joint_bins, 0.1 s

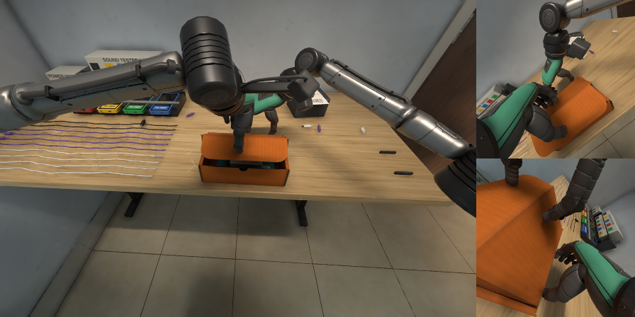R joints 90 29 -67 72 94 -70 -48, 636 -54 864, 13 -2 -99, 13 99 -1, 68, tips 15 5 124, 21 88 125, 4 89 125, -13 89 122, -28 91 109. L joints 104 32 -79 117 55 -87 72, 513 -9 943, 8 -3 -100, -98 19 -8, 52, tips 15 -14 125, 21 -80 126, 4 -80 126, -13 -81 122, -27 -83 109. Torso joints 155. Base. Head 0 31. Camera 196 0 1195, 71 0 -71, 0 -100 0

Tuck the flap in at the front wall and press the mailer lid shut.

128 128 128 128 128 128 128 182 128 128 128 128 128 128 128 128 128 128 128 128 128 128 128 125 130 125 130 117 133 130 139 128 128 128 128 128 128 128 128 128 128 128 128 128 128 128 128 128 128 128 128 128
